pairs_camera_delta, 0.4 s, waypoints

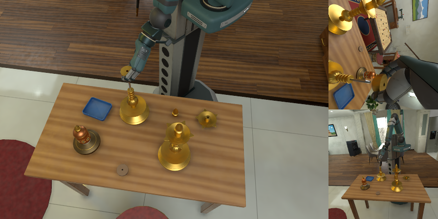R -139 -142 902, -59 32 74, -14 86 -49, 43, tips 15 16 124, 22 74 125, 4 75 126. Base. Camera 1033, 2 -49 -87

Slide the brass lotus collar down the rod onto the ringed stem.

position x=+0 y=+10 z=+19 rotation rx=+0.0 ry=-0.1 rz=+0.0 grip=-15 thumb thumb_x=+1 thumb_y=+23 thumb_z=-5 index index_x=-2 index_y=-14 index_z=-3 middle middle_x=+0 middle_y=-9 middle_z=-2 | base forward=+0 left=+0 turn_left=+0.0
